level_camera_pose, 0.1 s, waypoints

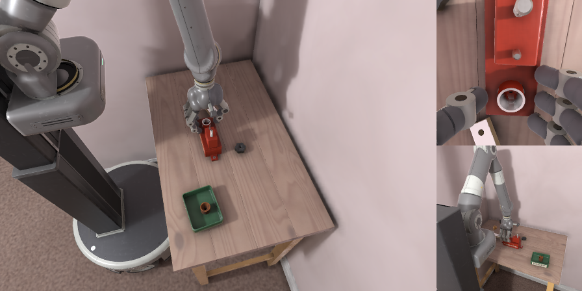R -43 723 589, 0 100 0, -97 0 -25, 51, tips 0 -36 176, 30 35 177, 0 39 178, -30 33 178. Camera 798, 0 83 55, 100 0 0
R489681397500600500403500475051t500500500i500500500m500500500r500500500

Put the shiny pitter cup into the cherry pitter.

R489674397500600500403500475050t500498500i500501501m500497500r500504500
